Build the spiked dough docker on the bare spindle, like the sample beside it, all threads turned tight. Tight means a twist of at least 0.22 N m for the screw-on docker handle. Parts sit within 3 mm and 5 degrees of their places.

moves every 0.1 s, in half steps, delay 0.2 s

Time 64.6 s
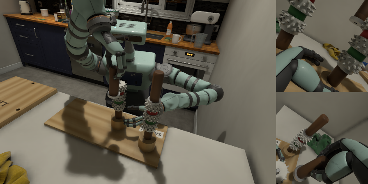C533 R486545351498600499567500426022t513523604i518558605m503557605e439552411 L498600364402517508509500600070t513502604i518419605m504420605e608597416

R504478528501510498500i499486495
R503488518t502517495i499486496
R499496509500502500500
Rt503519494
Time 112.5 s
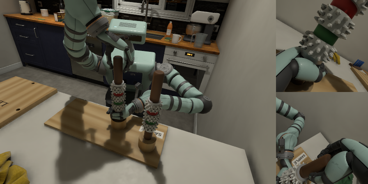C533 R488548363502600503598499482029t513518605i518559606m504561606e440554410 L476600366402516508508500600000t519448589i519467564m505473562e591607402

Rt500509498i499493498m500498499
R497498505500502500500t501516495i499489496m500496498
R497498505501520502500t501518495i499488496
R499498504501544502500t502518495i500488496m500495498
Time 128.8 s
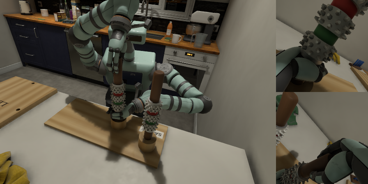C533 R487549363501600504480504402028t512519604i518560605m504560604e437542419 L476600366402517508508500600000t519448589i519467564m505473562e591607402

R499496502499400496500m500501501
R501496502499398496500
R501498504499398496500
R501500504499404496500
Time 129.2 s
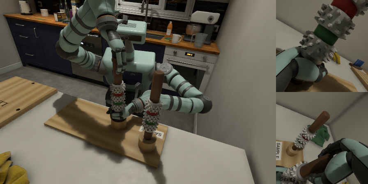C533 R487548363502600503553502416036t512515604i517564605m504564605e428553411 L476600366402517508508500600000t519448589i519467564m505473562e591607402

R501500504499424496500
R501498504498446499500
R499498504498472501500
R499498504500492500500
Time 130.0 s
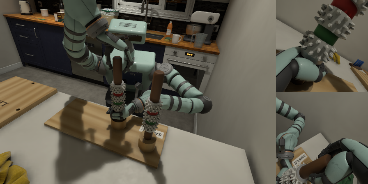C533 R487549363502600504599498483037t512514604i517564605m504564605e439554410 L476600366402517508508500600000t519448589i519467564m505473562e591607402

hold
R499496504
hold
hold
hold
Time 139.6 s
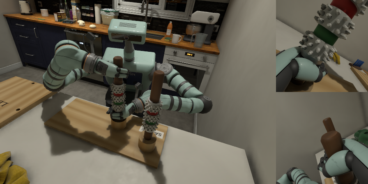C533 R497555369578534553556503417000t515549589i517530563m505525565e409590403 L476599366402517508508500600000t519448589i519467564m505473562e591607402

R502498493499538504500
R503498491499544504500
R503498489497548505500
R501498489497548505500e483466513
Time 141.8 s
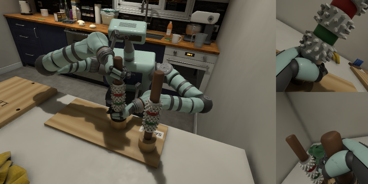C533 R498555360590537476472505404000t515545591i518529564m505525566e402573409 L476600366402517509509500600000t519448589i519467564m505474561e591607402

Rt498459510i500545537m499546532
Rt499457504i500533521m499535519
Rt500476501i500517505m499516506
Rt500498500i500505501m500505502
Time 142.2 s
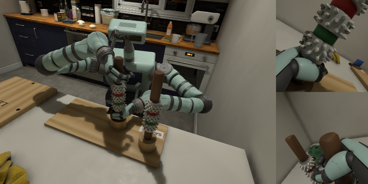C533 R498555359589538475471504404038t512511604i518562603m504563601e402573409 L476600366402516508508500600000t519448589i519467564m505474562e591607402

Rt500509501i500504501
Rt500509500i500503500
Rt500505500m500501500
hold
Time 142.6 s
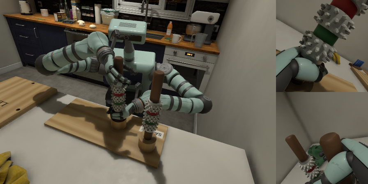C533 R498555359589538475471504404058t513501605i518571606m503572605e402572409 L476600366402516508508500600000t519448589i519467564m505474562e591607402

hold
R474498510t500498500i500503500m500503500 Lt503486488i500501499
R445496519 Lt501495496m500500499
R420490526t500498500 Lt500501500i500499500m500499500
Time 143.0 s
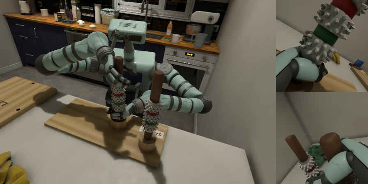C533 R497555360589538475471504404055t513505605i518573605m503573605e402572409 L476600366402516508508500600000t519448589i519467564m505474562e591608402

R409488530 Lt500501500i500499500
R414486528 Lt501500500i500498501m500498501
R430488523 Lt501500500m500498501
R449492518 Lt499513507i498495516m499490518
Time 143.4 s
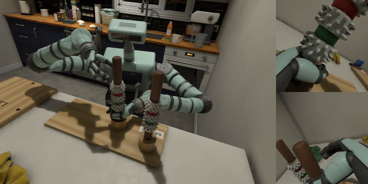C533 R479554365589538474471504404059t513504605i518575605m503575605e388574418 L476600366402517508508500600000t519452591i520467565m505473563e591607402

R466494511 Lt496534513i497473535m499471534
R483494505 Lt493549510i499452535m499447535
Lt493557500i500459522m499459522
Lt497527500i500478505m499477506
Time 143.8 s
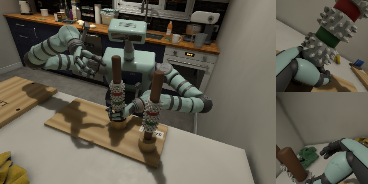C533 R469553368589538475471504404059t513503605i518575605m503575605e379575426 L476599366402517508508500600006t517473602i517453594m504456591e591607402

L503498503t500505500i500493500m500490502
L523498501500502500500t501493502i500497499m500494501
L546498499500504500500m500495500
L565500499501512504500i500498500m500498500
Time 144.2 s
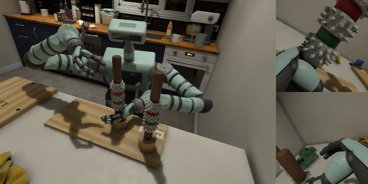C533 R469553368589538475471504404059t513503605i518575605m503575605e379575426 L477600366402517509509500600075t512508604i517420606m503421605e592607403

L575502504502520506500
L575498521500522508500m500499500
L570490539501522510500
L567492549501522504500e536412558
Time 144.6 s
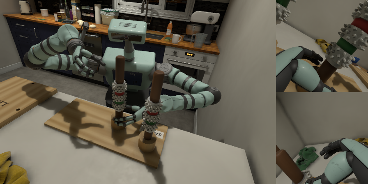C533 R469553368589538475471504404059t513503605i518575605m503575605e379575426 L492600366403514519519500598075t513505604i518417606m503417605e603599411

L566494551499522498500
L557494550498520494500
L544492541497518490500
L528490529498514492500
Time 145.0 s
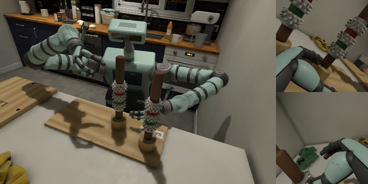C533 R469553368589538475471504404059t513503605i518575605m503575605e379575426 L507599377407512534534500594075t513505605i518417606m503417605e613582425

L515488521498508494500
L506490513499504496500
L502494506499502498500
hold
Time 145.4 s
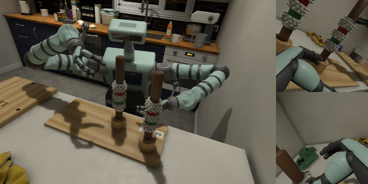C533 R469553368589538475471504404059t513503605i518575605m503575605e379575426 L513597382410517541541500591075t513505605i518417606m503417605e616576433

hold
hold
hold
hold
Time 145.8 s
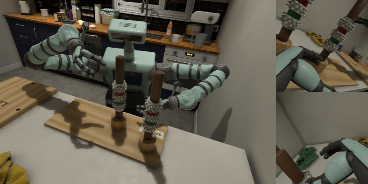C533 R469553368589538475471504404059t513503605i518575605m503575605e379575426 L513597383411517541542500591075t513505605i518417606m503417605e616575433

hold
hold
hold
hold
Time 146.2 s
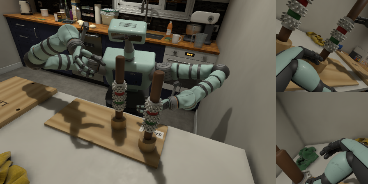C533 R469553368589538475471504404059t513503605i518575605m503575605e379575426 L513597383411517541542500591075t513505605i518417606m503417605e616575433

hold
hold
hold
hold
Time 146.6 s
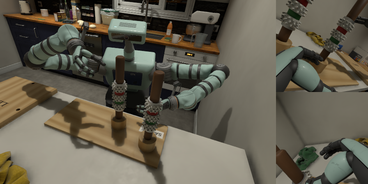C533 R469553368589538475471504404059t513503605i518575605m503575605e379575426 L513597383411517541542500591075t513505605i518417606m503417605e616575433

done
